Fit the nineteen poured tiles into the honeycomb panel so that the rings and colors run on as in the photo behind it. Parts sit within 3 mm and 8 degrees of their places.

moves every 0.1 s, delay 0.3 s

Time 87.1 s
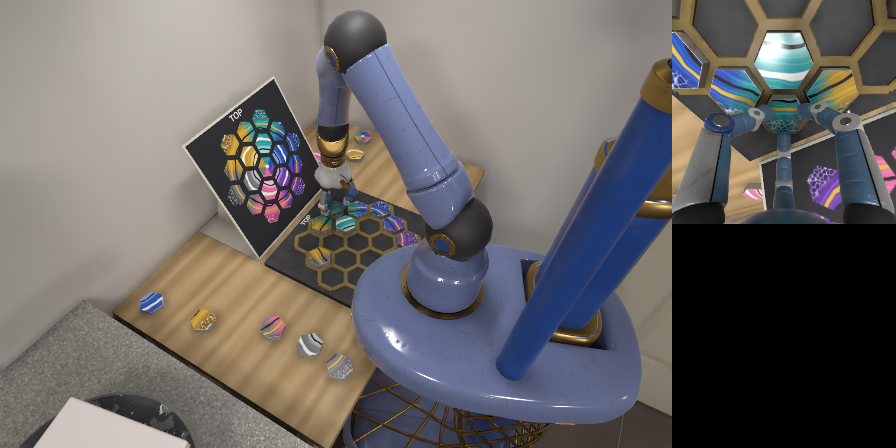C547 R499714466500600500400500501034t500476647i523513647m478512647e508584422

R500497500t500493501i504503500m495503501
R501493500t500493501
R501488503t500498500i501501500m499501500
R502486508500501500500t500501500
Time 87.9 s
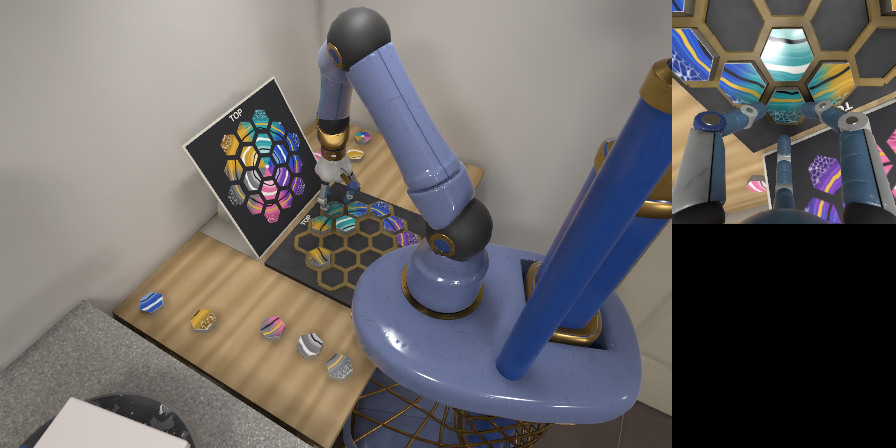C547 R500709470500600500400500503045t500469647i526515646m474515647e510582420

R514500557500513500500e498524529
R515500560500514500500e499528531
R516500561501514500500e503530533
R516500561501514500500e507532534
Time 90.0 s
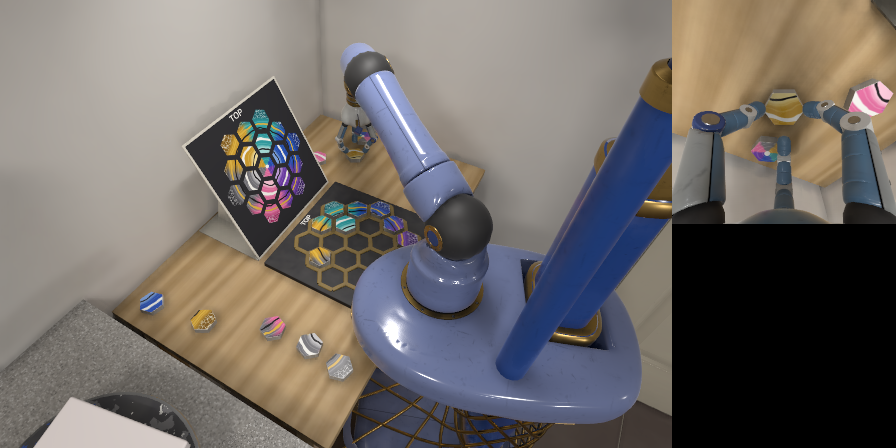C547 R515715527500600500412500548049t500468647i528516646m472516647e516617454

R500503500t500505500i495497500m505497500
Rt500511500i491494500m510494500
Rt500512500i490494500m511494500
R500500500t500501500i498499500m502499500
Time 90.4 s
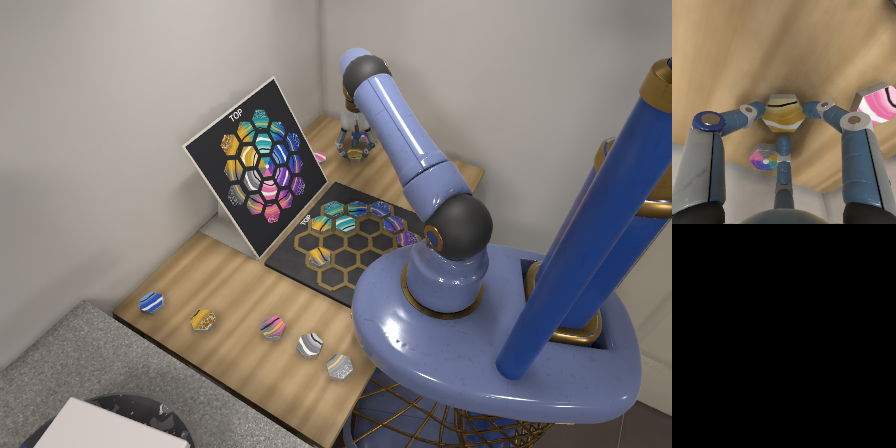C547 R515718527500600500412500548049t500468647i528516646m472516647e516619454

Rt500504498i493496497m507496497
Rt500507497i489494495m510494495
R500501500t500508497i488494495m511494495
R500499500t500509497i487493495m513493495
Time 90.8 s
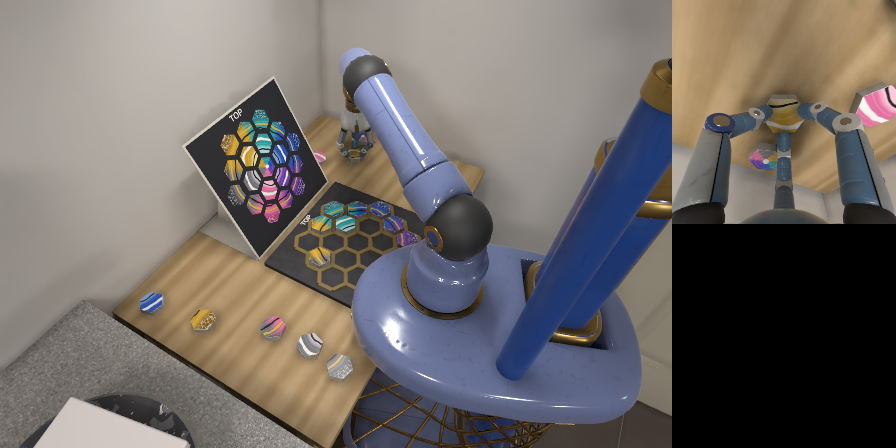C547 R515718528500600501412500548034t500476646i523513647m478512647e516618454

R500496500t500510496i486492494m514492494
R500492500t500511496i485492493m515492493
R500486498i484491493
R499482495500498500500
R498479487500494500500
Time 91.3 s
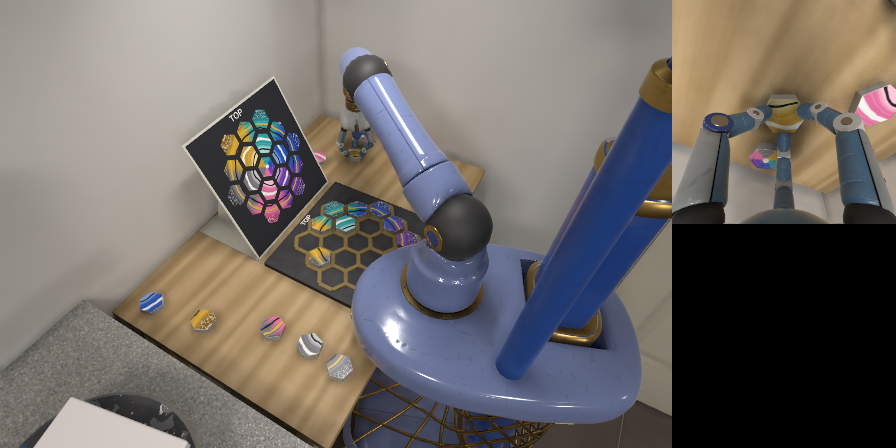C547 R515716528500600501412500548034t500476646i523513647m478512647e516618454

R496479477500489500500
R493481466500483500500
R491486455499477500500
R490491445499473499500e494462467
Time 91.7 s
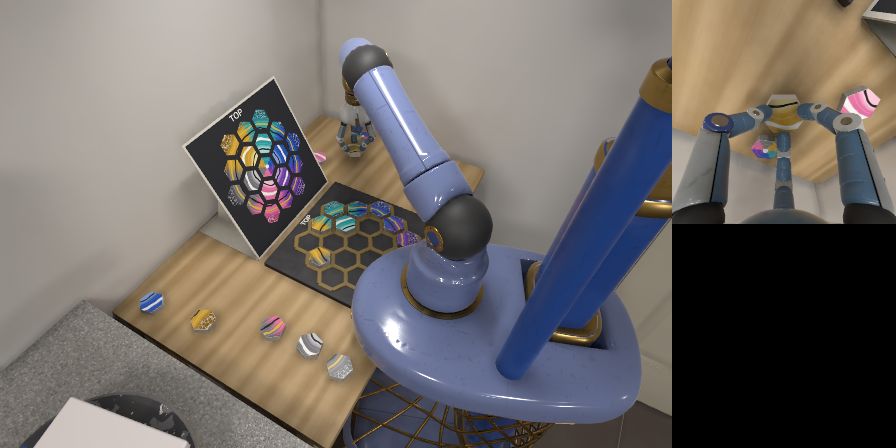C547 R514708523500600501409500541034t500476647i523513647m478512647e515608449

R489496440499470499500e496464466
R489499437499469499500e501466467
R489500437499468500500e505469468
R489500437499468500500
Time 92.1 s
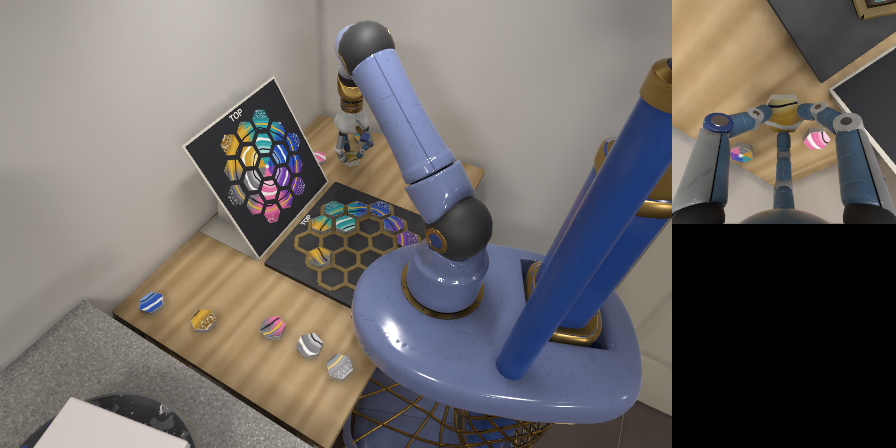C547 R510704502500600501400500505034t500476647i523513647m478512647e513592436

R489500437499468499500
R489500437499469499500
R489500437499469499500
R489500440499470500500
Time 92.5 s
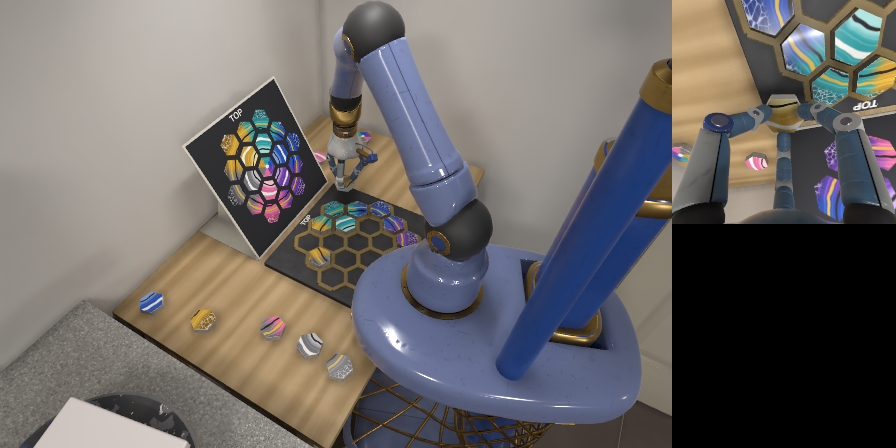C547 R505705476500600501408501461034t500476647i523513647m478512647e516580423

R490500445499472500500
R492502455499477499500
R494506466499483499500
R496508477499489500500
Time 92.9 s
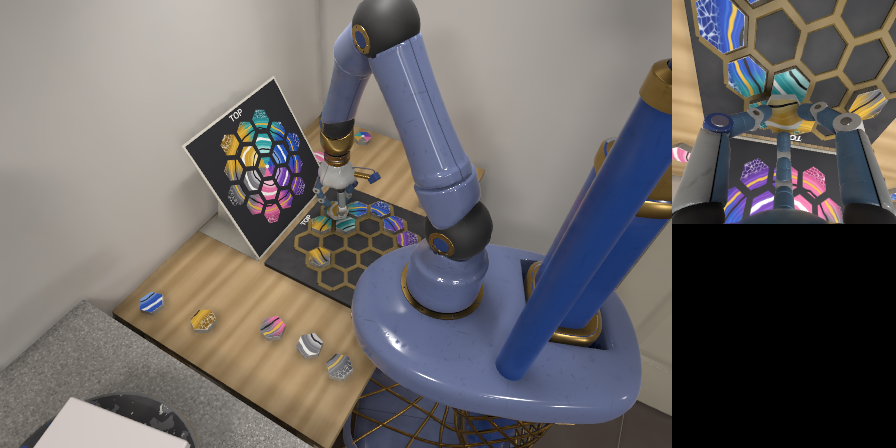C547 R500705451500600501433501426034t500476647i523513647m478512647e519573411

R498508487499493500500
R499507493
R499506497499499500500
R500504499
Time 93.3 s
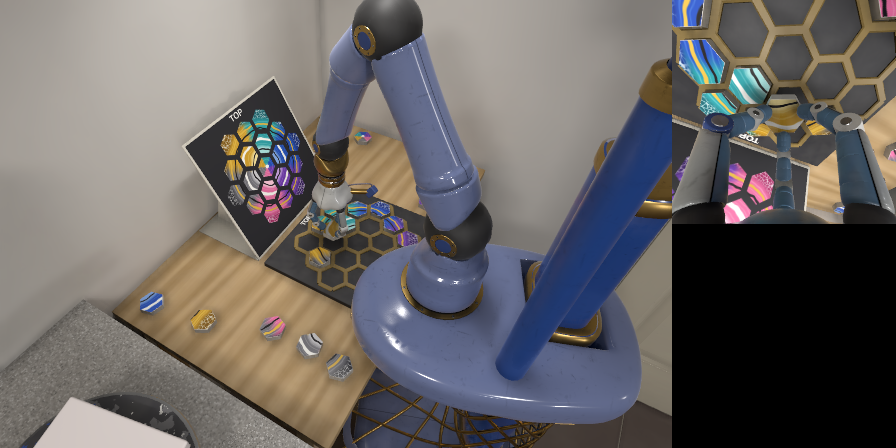C547 R498708440500600501448501414034t500476647i523513647m478512647e518572409

hold
hold
R500500500
hold
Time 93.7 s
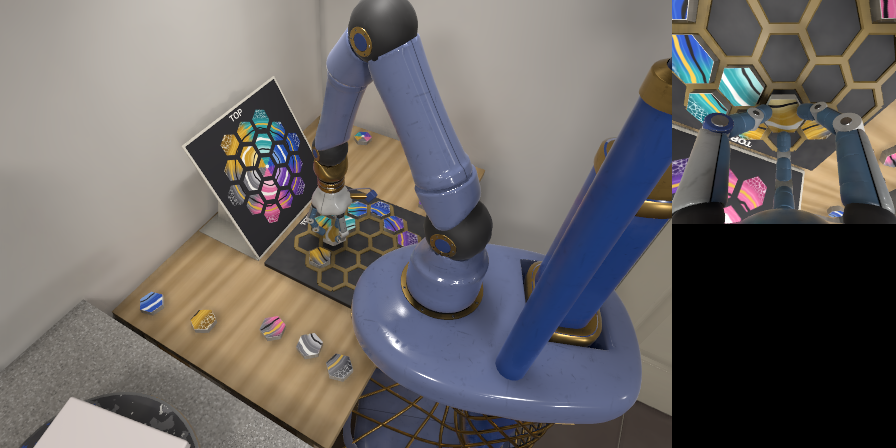C547 R498709439500600500449500414034t500476647i523513647m478512647e517573410

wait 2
R500504500
R500509500501500501500
R499510500
R500508499
R500506499
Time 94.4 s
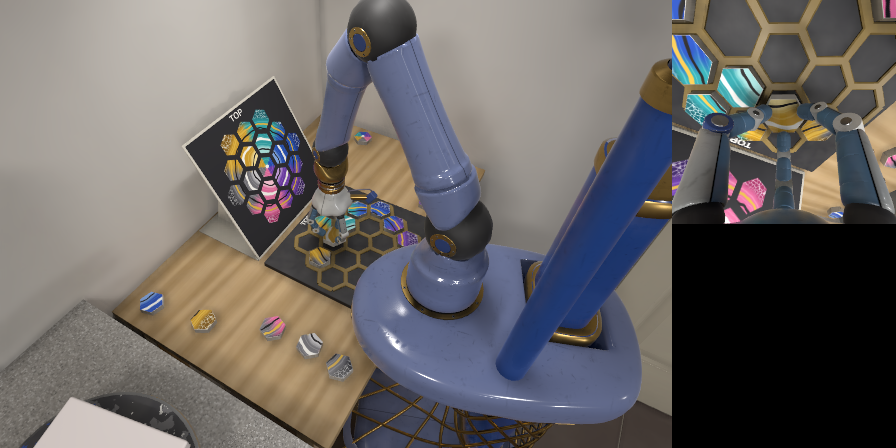C547 R498712439500600501449501414034t500476647i523513647m478512647e516574412

R500506500
R500504501t500507497i489494495m511494495
R500502500t500500499i497499498m502499498
R500501500t500495500i503502500m497503500
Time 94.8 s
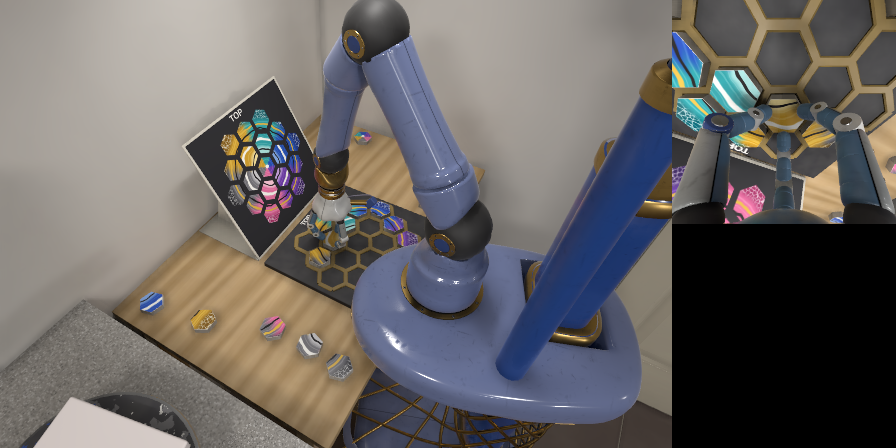C547 R498714439500600501449501414034t500476647i523513647m478512647e515576414

R500500500t500494500m496503500
R500496500t500494501i504503501m495504501
R500492500m497502500
R498488498500499500500t500499500i501501500
R494486495
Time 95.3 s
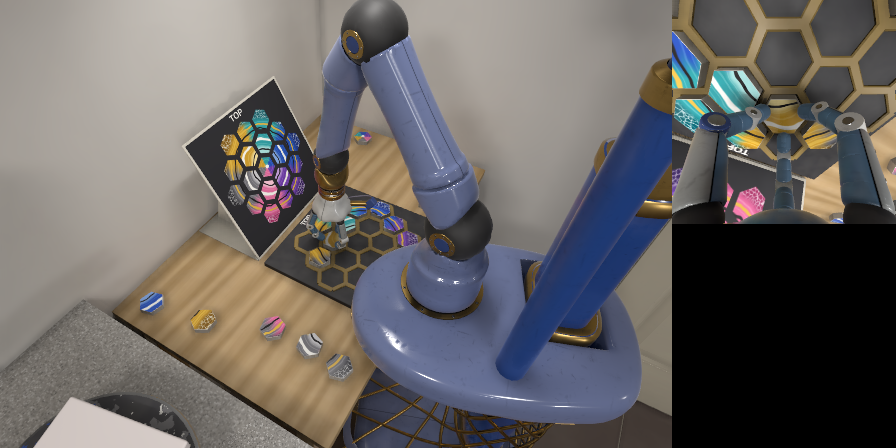C547 R498714439500600501449500414041t500471646i525514647m476514647e515576414

R486486490500497500500t500501500
R478489483499495499500t500498500i502501500m498501500e494496480
R468493475500493499500e487499478
R460497469500491500500e482502479
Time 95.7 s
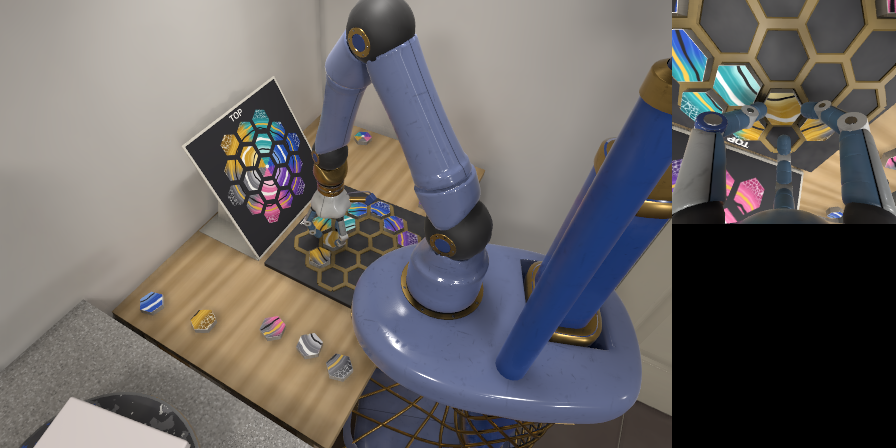C547 R496709438499600501450501413045t500469647i526515647m474515647e517572408

R455500465500490500500e480505479
R451500463499489500500e479508479
R450500461499489500500
R450500461500489501500
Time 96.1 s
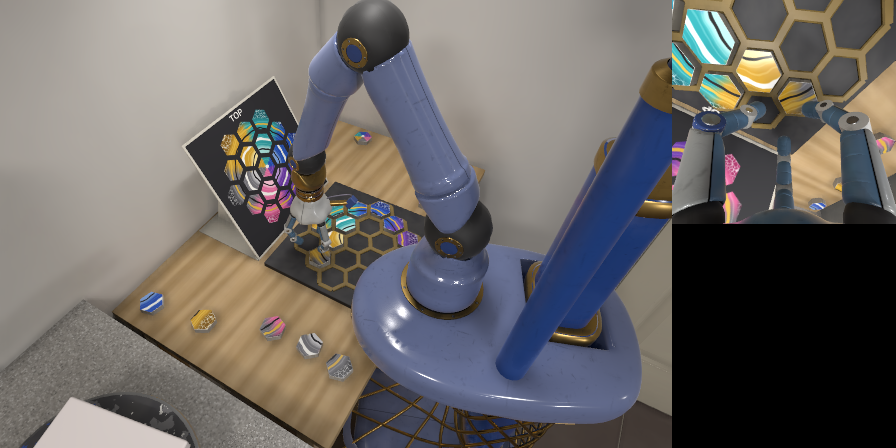C547 R482707427500600501460501408049t500468647i528516647m472516647e510573399

R450500461500489501500
R450500461500489501500
R450500462499489501500
R451500462499489501500
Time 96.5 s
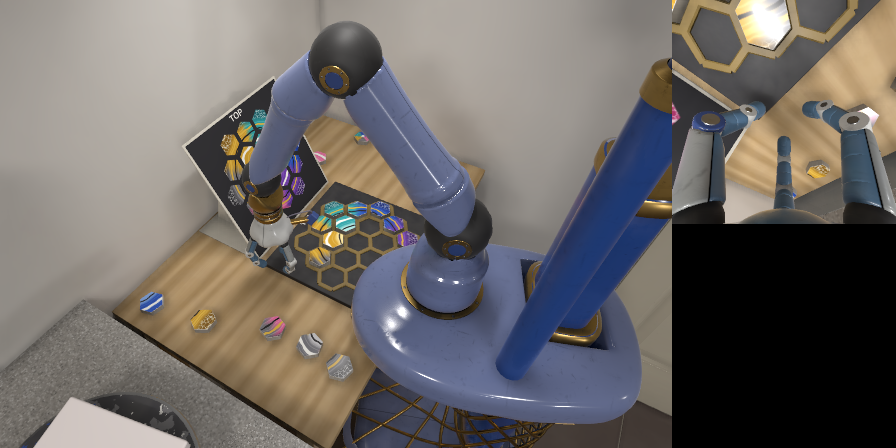C547 R461707411501600501475501403049t500467647i528516647m472516647e501578390

R455500465500490501500
R459501469500491501500
R468508475500493501500
R477514483499495501500
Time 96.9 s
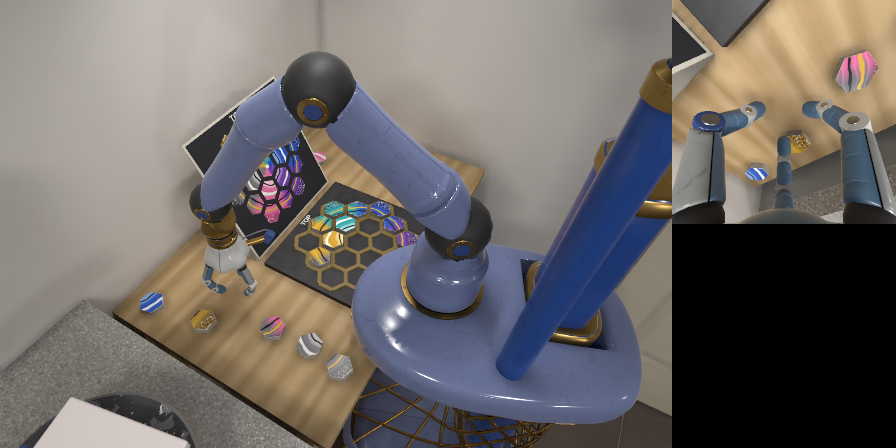C547 R440707395501600501490501400049t500467647i528516647m472516647e492585383

R486513490499497501500
R492508494
R497504497500499501500
R499502499
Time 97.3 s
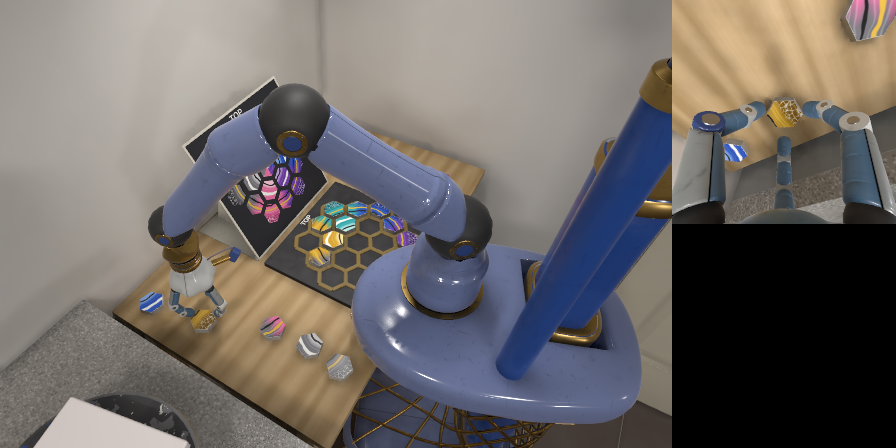C547 R427711386501600500500500400049t500467647i528516647m472516647e486592380

hold
hold
R499506500
R498511500
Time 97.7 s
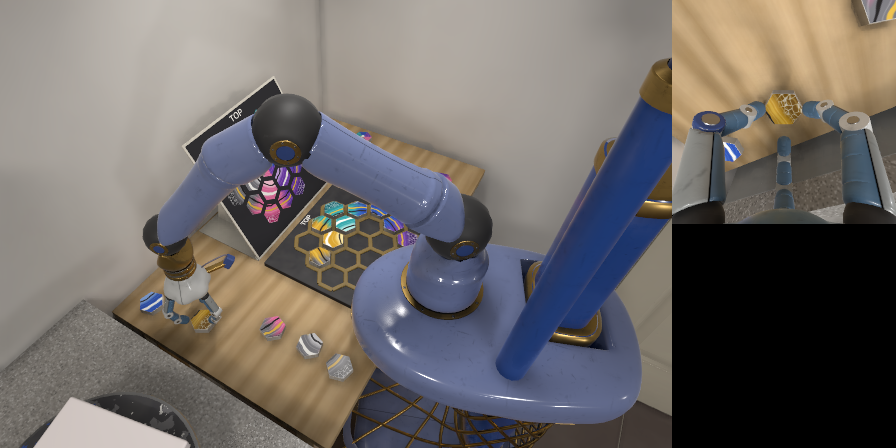C547 R426713385500600500501500400049t500467647i528516647m472516647e485593380

R499513500e494509497
R500511500500501500500e495507497
R500508499e496505498
R499504500t500503500i497498500m502499500e498503500
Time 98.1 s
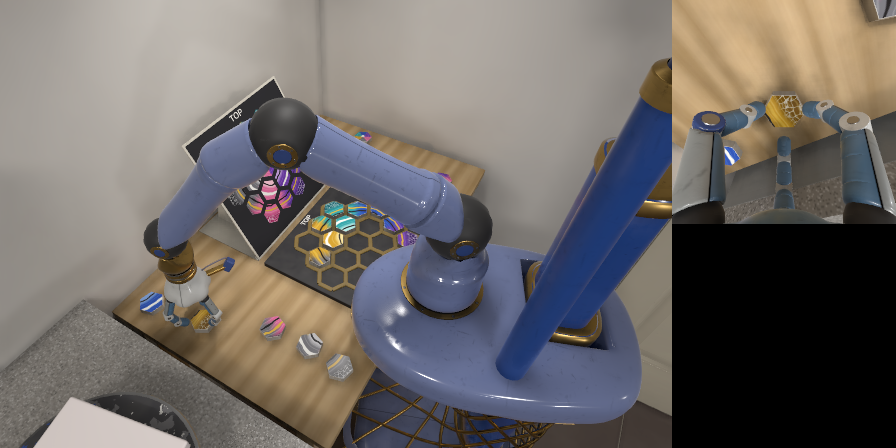C547 R426716385500600500501500400049t500467647i528516647m472516647e483596380

R500502500t500508500i492495500m507496500e499502500
Rt500512500i489494500m510494500e500500500
Rt500499500i500500499m510494500
R500501500t500503498i495496497m502499498
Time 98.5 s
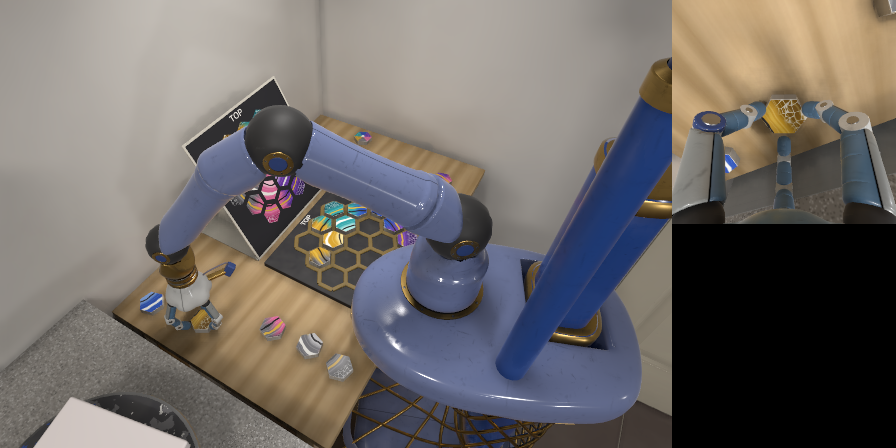C547 R425719385500600500500500400045t500470647i526515647m474515647e482597379

Rt500508497i488493495m509495496
Rt500511497i487493496m509495496
R500500501i487492496m510495496
R500499501t500510497i486491495m511494495
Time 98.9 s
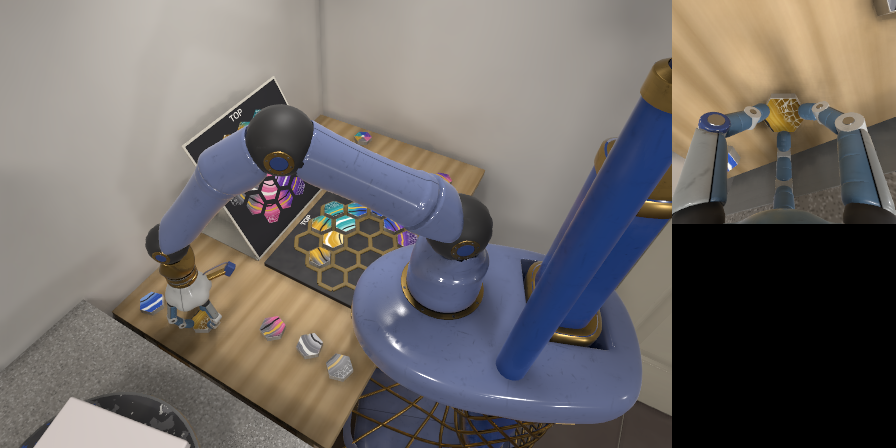C547 R425718385500600500500500400035t500475646i523513646m479512646e482597379

R500495501t500511496i485491494m513493494
R501490501m512493495
R502484501500502500500t500509497i487492495m510494496
R504480504500505500500
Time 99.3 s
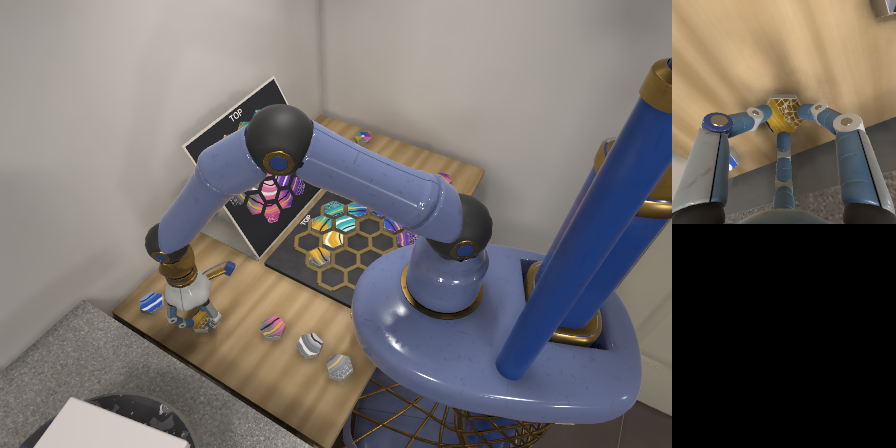C547 R425717385500600500500500400034t500475647i522514647m479512646e483596379

R510479509500512500500
R515479515500521500500
R522482522500530499500
R528487528500537499500t500511496i486491493m513493494
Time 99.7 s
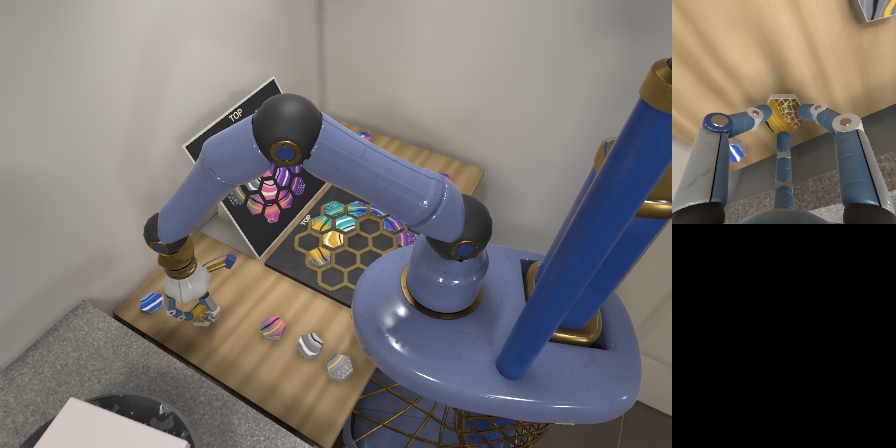C547 R428709387499600500488500401034t500475647i522513648m479512647e487591379

R532493531500542499500t500512496i484490493m514493494e515485501
R534497533500546499500t500512495i483490492m515492493e513488500
R534499533500547499500
R535500534500546499500
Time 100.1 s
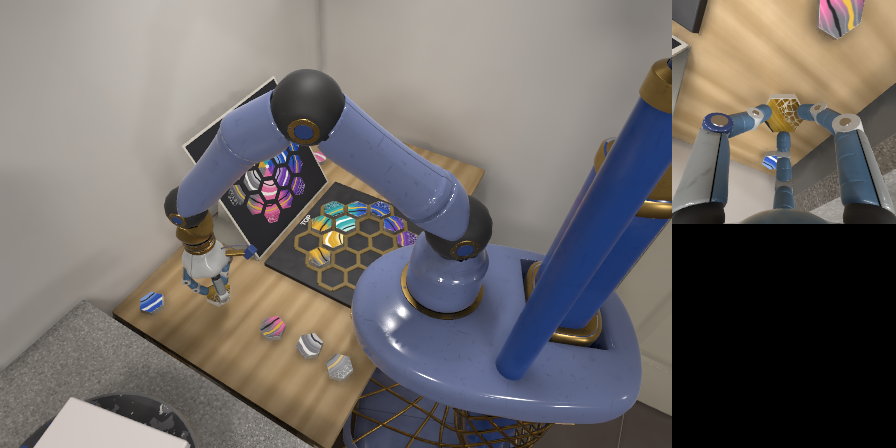C547 R439704397500600500444500417034t500475647i522513648m479512647e494583381

R534500534501546499500
R534500534500546499500
R534500533500546499500
R535500534500546499500
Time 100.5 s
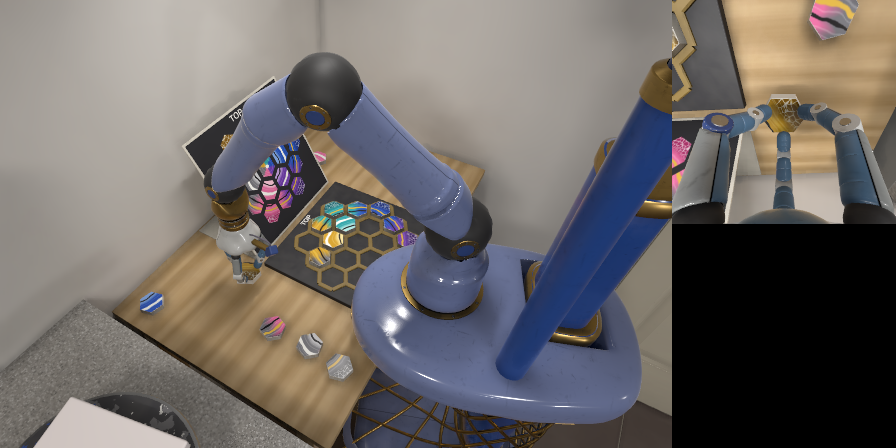C547 R453704411500600500404500470034t500475647i522514648m479512647e498580383

R534500534501546499500e502498505
R534500534501546499500e500500505
R531500531500543499500e500501507
R528500527500538500500e499501509
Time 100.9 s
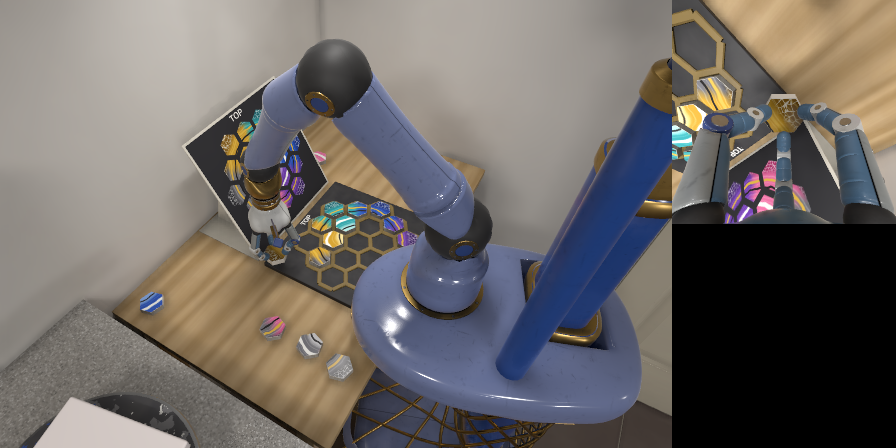C547 R470704427500600500410500544034t500475647i522514648m479512647e501578386

R522503521500529500500e497503508
R517507516501521499500e494505508
R510509510501513499500e494506507
R505508505500507499500t500509497i488492495m510494496e495505505
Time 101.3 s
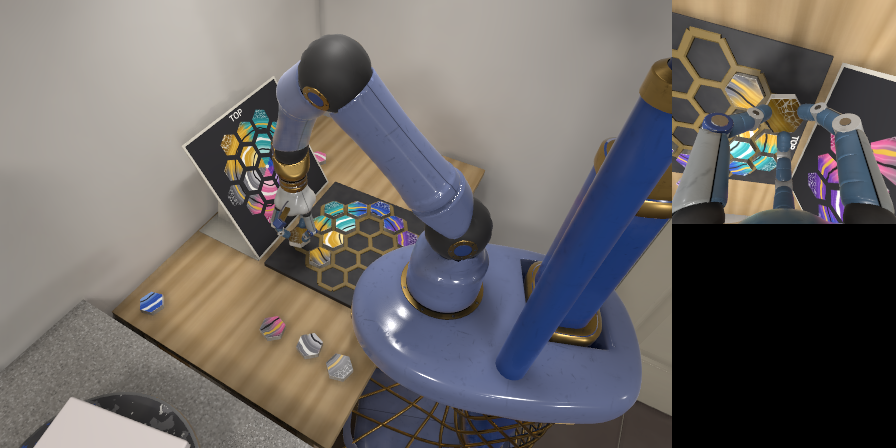C547 R480705436499600500440500580034t500475647i522514648m479512647e500578390

R502506502500503500500e496504504
R501504501
R500503500
R500502500
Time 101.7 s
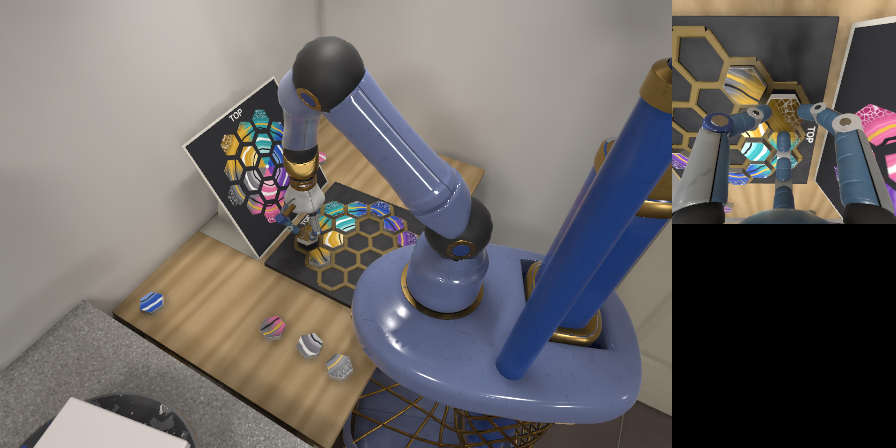C547 R483708439500600500451500587034t500475647i522513648m479512647e498580392

hold
hold
hold
R500505501500500501500
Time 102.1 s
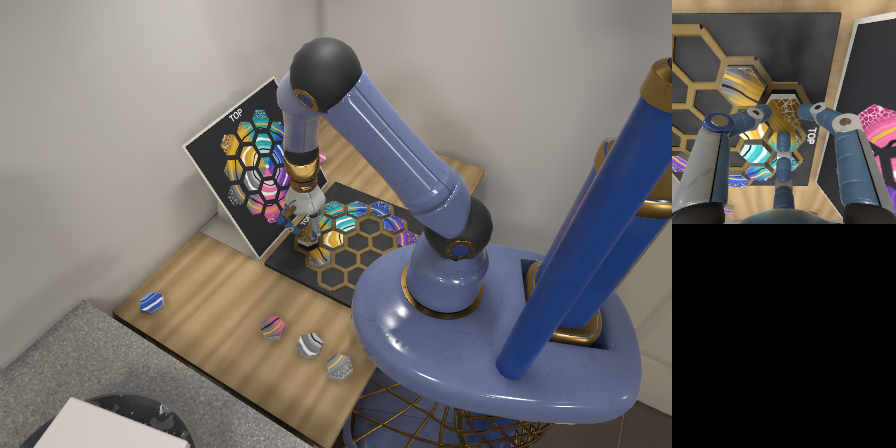C547 R483709439500600500451500587034t500475647i522513648m479512647e498581393

R500511502
R500511502
R500508500
R500506500
R500506500
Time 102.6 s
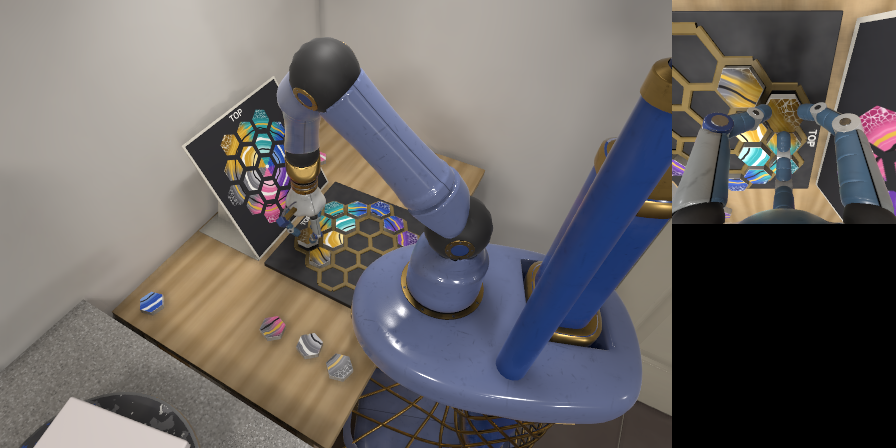C547 R483712440499600500451500587034t500475647i522513648m479512647e496582395

R500504500t500505498i491494496m507497497
Rt500500499i498499498m500501499
Rt500495500i503501499m496503500
R500500500500500500500i504502499m495504500
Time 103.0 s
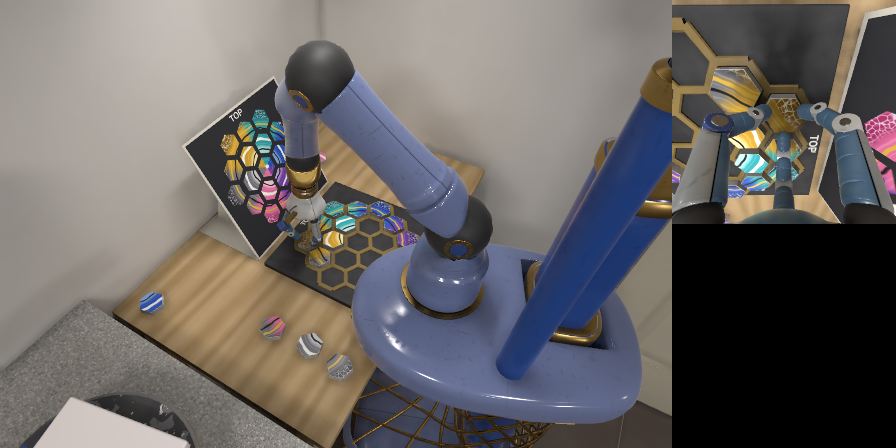C547 R483714440499600500451499587034t500475647i522513647m478512647e496583397

R500496500t500494500i505502500
R500492500t500495500i503501500
R498488498t500499500
R494486494500500499500
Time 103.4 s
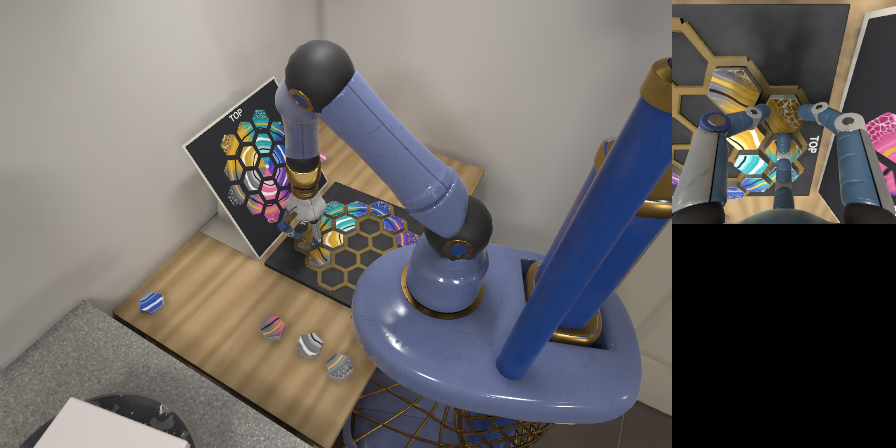C547 R483714440499600500451499587041t500472647i524514646m475514646e496583397

R486486487500498499500m501500500
R475489480500497499500t500498500i502501500m498501500
R464494473500497499500t500498500
R455498467500496500500
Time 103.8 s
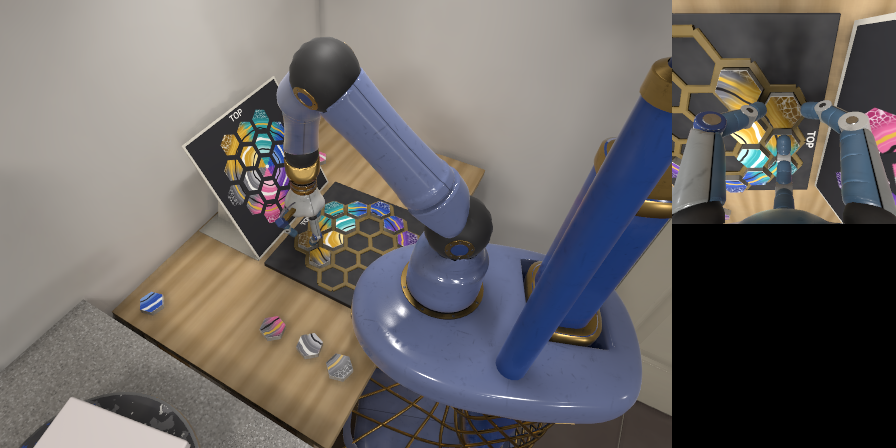C547 R481709438499600500451500587045t500469647i526515646m473515647e498581391

R447499463500495500500e486513470
R443500462500494500500e484518470
R440500464500494500500e483521474
R440500467499495501500e482523480
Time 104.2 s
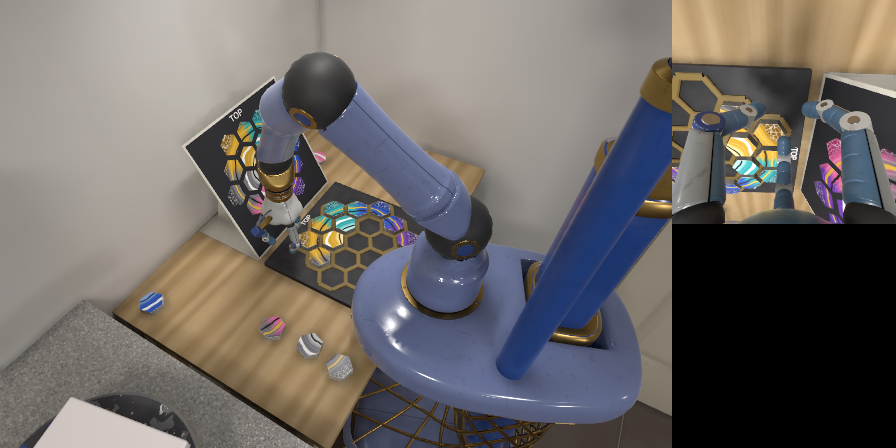C547 R465707427500600500446500584049t500468647i528516646m472516647e493584380

R438500470499495501500
R437500472500494501500
R435500474500494501500
R435500477499495501500
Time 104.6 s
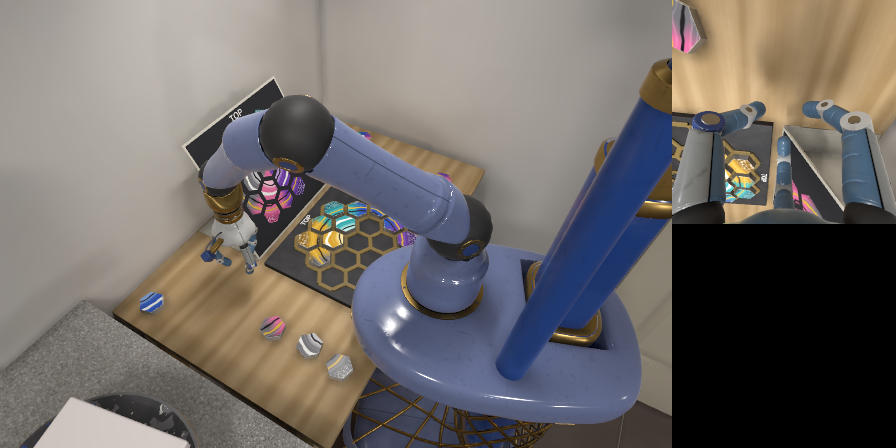C547 R436707411501600500439500579049t500468647i528516646m472517647e486594370

R439500481499495502500
R444502485499496502500
R456508489500497502500
R467515494500497501500
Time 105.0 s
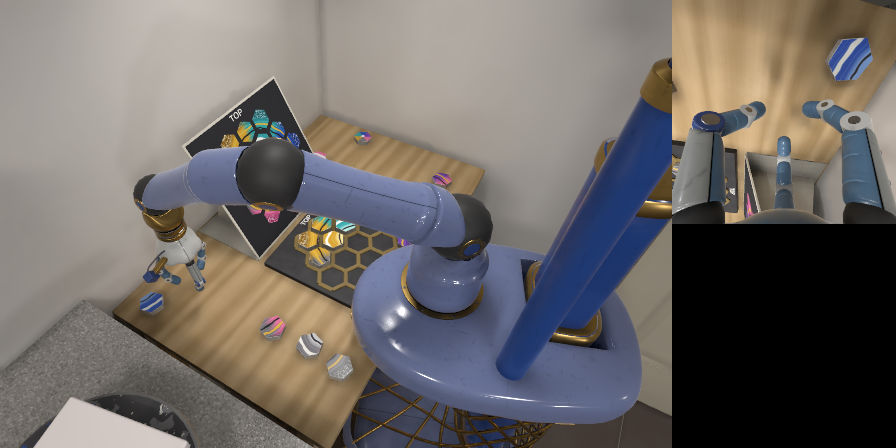C547 R413707402502600500434501575049t500468647i528516646m472516647e476609369

R480513497
R489509500499499502500
R495504501
R497501501
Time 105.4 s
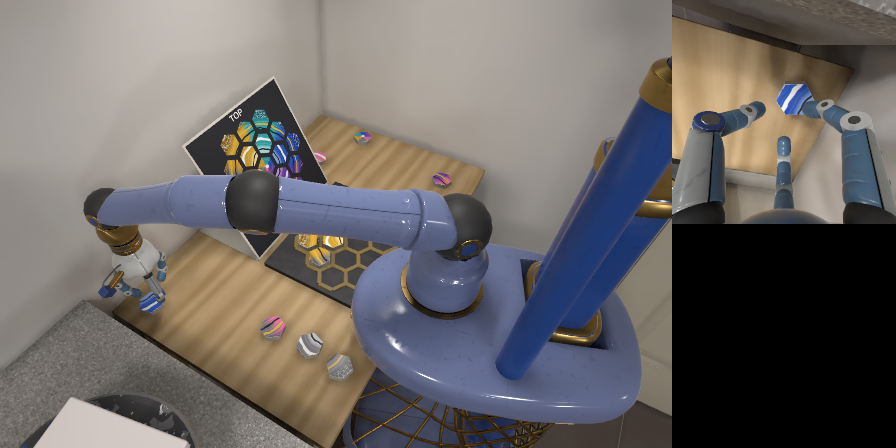C547 R396711397501600501430500571049t500468647i528516646m472517647e470625375

hold
hold
R500500501
hold
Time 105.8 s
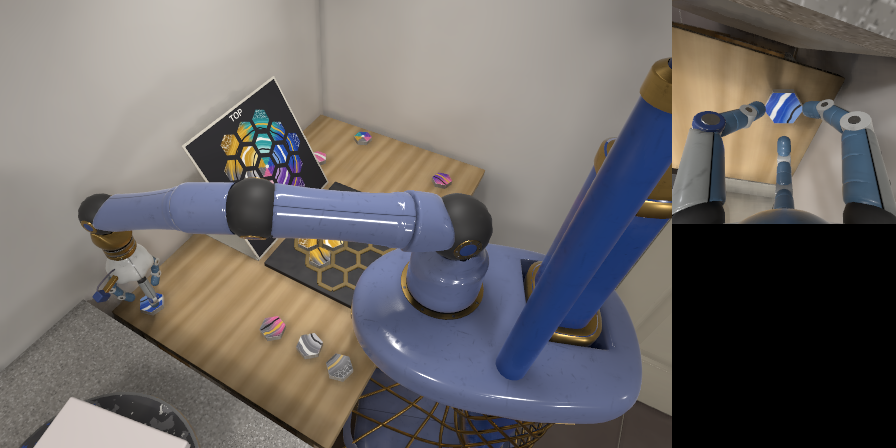C547 R394712397500600500430500571049t500468647i528516646m472516647e469627375

R500501501
R501506500
R501511500500500499500
R501512500
R500511501
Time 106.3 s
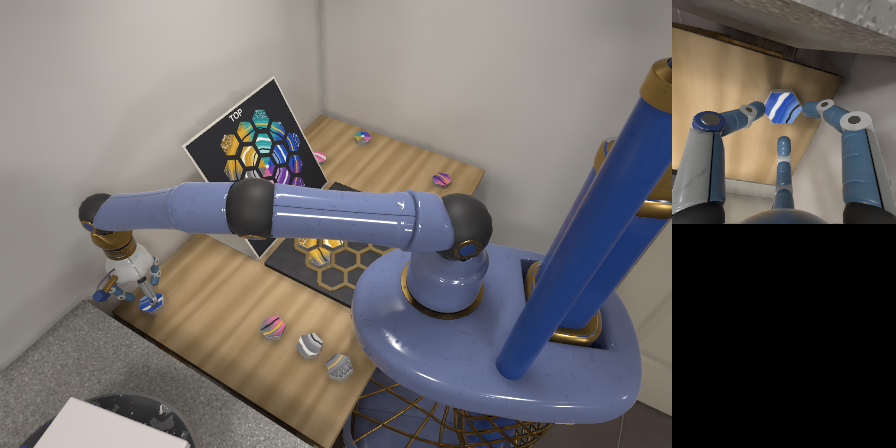C547 R394713397499600500430500571049t500468647i528516646m472516647e469627376

R500507500
R500505500t500503500i498499500m502499500
Rt500508500i493496500m507496500
Rt500512500i490495500m510494500
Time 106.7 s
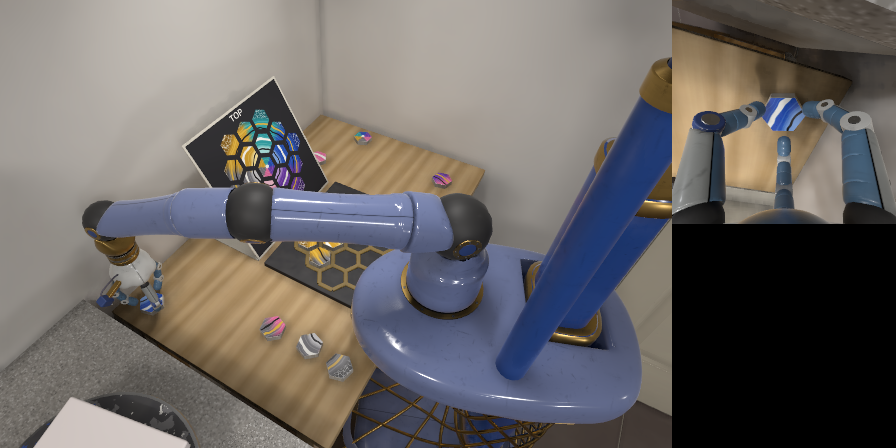C547 R394718397501600500430500571049t500468647i528516646m472516647e469630376

Rt500503500i490494500m510494500
Rt500501499i498499499m503498499
Rt500507497i491495496m509495496
Rt500509497i490495495m510495495
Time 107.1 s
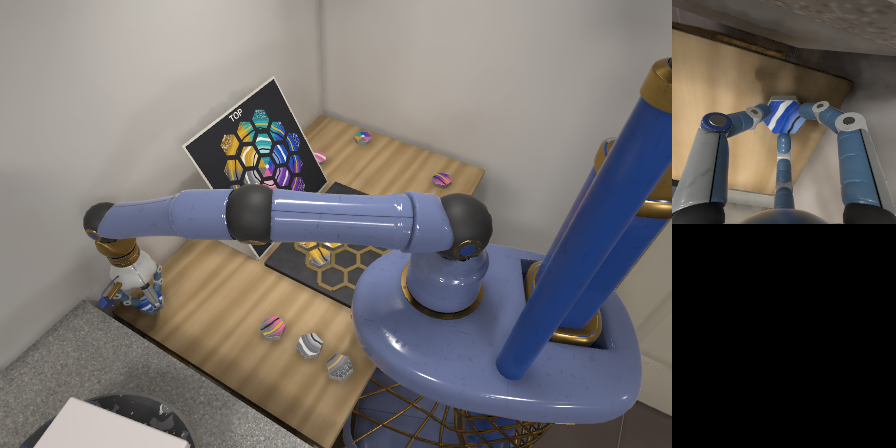C547 R394718397500600500430500571034t500476647i523513647m478513647e469630376

R501500500t500509497i488494495m511494495
R500498500t500510497i487493495m512493495
R500494500t500511496i486492494m514492494
R501489500t500512496i485492494
R504484501i485492493m515492493
R508480502e505481492
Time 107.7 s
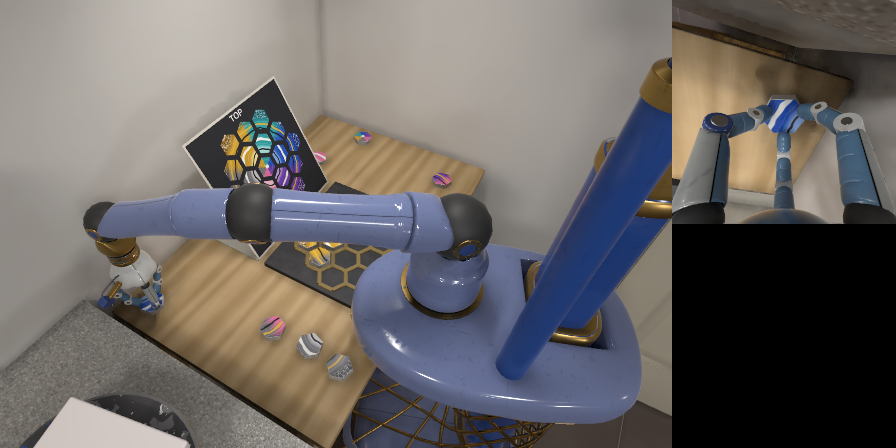C547 R394717397500600500430500571034t500476646i523513647m478512647e469630376

R518479504500499500500
R529479507500498500500
R543483511500495500500
R554487515500493499500
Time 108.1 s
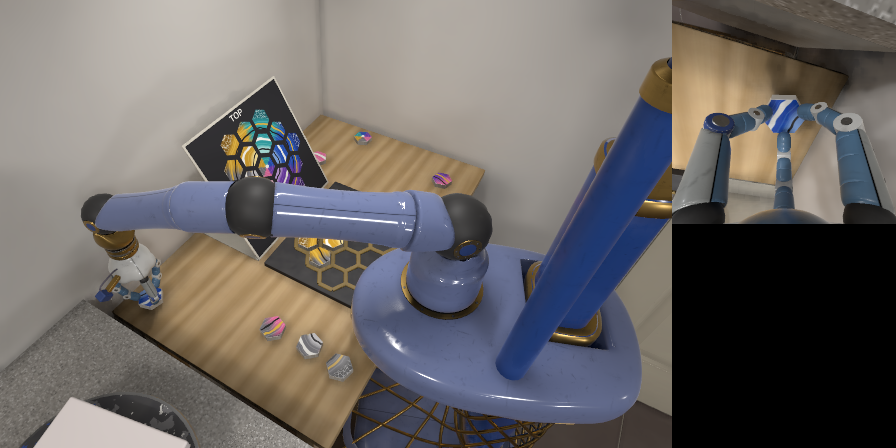C547 R396711398500600500430500571034t500476647i523513647m478513647e471621373

R561493518500489499500
R564497520500486499500e526458502
R566499522500484499500e526462508
R566500523500482499500e526466514
